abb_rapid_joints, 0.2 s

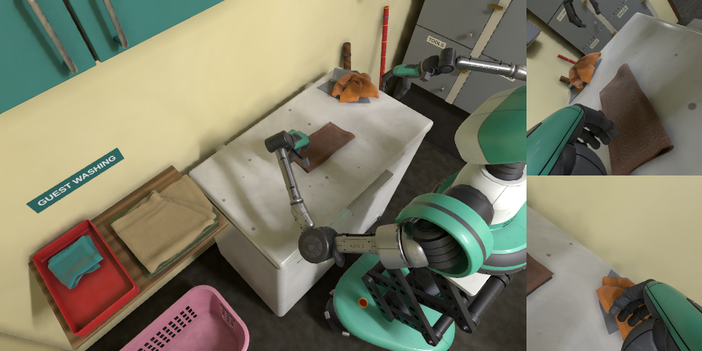R joints 53 87 -46 121 72 -50 34, 494 -303 1002, 11 14 -98, 98 12 13, 49, tips 14 15 124, 21 79 125, 4 79 125, -13 80 122, -28 82 110. L joints 53 32 -34 83 81 -81 -60, 561 127 926, 14 -7 -99, -7 99 -8, 54, tips 15 -12 124, 21 -82 125, 4 -82 125, -13 -83 121, -28 -84 110. Torso joints 258. Base. Camera 50 695 1906, 44 -35 -83, -66 -75 -4
T_ROB_R: MoveAbsJ [53.4,87.2,-46.1,121.0,72.4,-49.6,34.1], vmax, fine, tool0;
T_ROB_R: g_MoveTo 49.1;
T_ROB_R: Set_thumb [14.5,14.9,124.4];
T_ROB_R: Set_index [21.0,79.0,125.3];
T_ROB_R: Set_middle [4.0,79.0,125.5];
T_ROB_R: Set_ring [-12.8,79.6,121.5];
T_ROB_R: Set_little [-28.0,81.8,109.5];
T_ROB_L: MoveAbsJ [53.4,31.7,-33.7,82.6,80.6,-81.4,-60.0], vmax, fine, tool0;
T_ROB_L: g_MoveTo 54.5;
T_ROB_L: Set_thumb [14.5,-12.3,124.3];
T_ROB_L: Set_index [21.1,-81.8,125.4];
T_ROB_L: Set_middle [3.9,-81.8,125.4];
T_ROB_L: Set_ring [-13.0,-82.6,121.5];
T_ROB_L: Set_little [-27.7,-83.9,109.6];
Set_torso [258.4];
Set_base [0.0,0.0,0.0];

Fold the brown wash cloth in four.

T_ROB_R: MoveAbsJ [53.4,87.1,-46.1,121.0,72.5,-49.8,34.1], vmax, fine, tool0;
T_ROB_R: g_MoveTo 49.4;
T_ROB_R: Set_thumb [14.6,15.5,124.4];
T_ROB_R: Set_index [21.0,79.2,125.3];
T_ROB_R: Set_middle [4.0,78.8,125.5];
T_ROB_R: Set_ring [-12.7,79.8,121.5];
T_ROB_R: Set_little [-28.0,81.2,109.5];
T_ROB_L: MoveAbsJ [53.4,31.8,-33.8,82.7,80.6,-81.4,-59.7], vmax, fine, tool0;
T_ROB_L: g_MoveTo 54.9;
T_ROB_L: Set_thumb [14.7,-12.4,124.3];
T_ROB_L: Set_index [21.0,-81.4,125.4];
T_ROB_L: Set_middle [3.9,-82.1,125.4];
T_ROB_L: Set_ring [-12.9,-81.9,121.5];
T_ROB_L: Set_little [-27.6,-83.9,109.7];
Set_base [0.0,-0.1,0.0];
